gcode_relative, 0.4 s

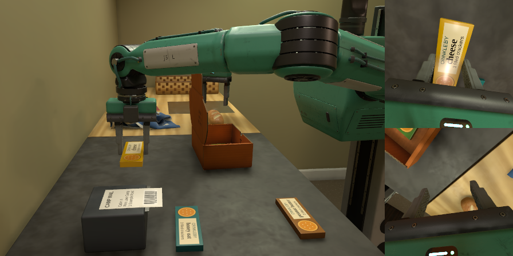R 422 -218 140, 0 1 -100, 79 -61 -1, 76. L 718 186 114, 2 0 -100, -100 7 -2, 49. Base. Camera 702 932 382, -16 -95 -28, -99 17 0

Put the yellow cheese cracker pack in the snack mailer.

T2 G91 G1 X-89.5 Y29.9 Z-0.5 A0.2 B0.1 C0.8 S47.1
